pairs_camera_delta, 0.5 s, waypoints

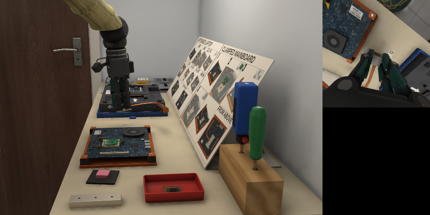R -130 -17 1120, 6 96 28, -36 -24 90, 23. Base. Camera 365, 0 -97 -26

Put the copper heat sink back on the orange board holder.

position x=-2 y=+20 z=-93 rotation rx=-1.3 ry=-32.2 rz=-7.5 grip=-23 | base forward=+0 left=+0 turn_left=+0.0
